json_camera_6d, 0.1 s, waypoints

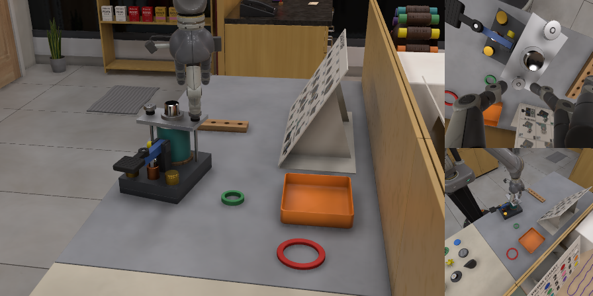R -64 -106 1247, 2 90 44, -7 -44 90, 45, tips 0 -36 176, 30 124 157, 0 33 178, -30 123 159. Base. Camera 625, -2 -91 -42
{"arm": {"position": [-0.064, -0.106, 1.247], "rotation": [-0.998, 0.048, -0.052, -0.068, -0.439, 0.896], "gripper": 0.045, "thumb": [0.000, -0.036, 0.176], "index": [0.030, 0.124, 0.157], "middle": [0.000, 0.033, 0.178], "ring": [-0.030, 0.123, 0.159]}, "base": [0.000, 0.000, 0.000]}

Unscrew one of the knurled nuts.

{"arm": {"position": [-0.065, -0.122, 1.239], "rotation": [-0.990, -0.038, 0.136, 0.139, -0.440, 0.887], "gripper": 0.046, "thumb": [0.000, -0.036, 0.176], "index": [0.030, 0.126, 0.156], "middle": [0.000, 0.033, 0.178], "ring": [-0.030, 0.126, 0.156]}, "base": [0.000, 0.000, 0.000]}
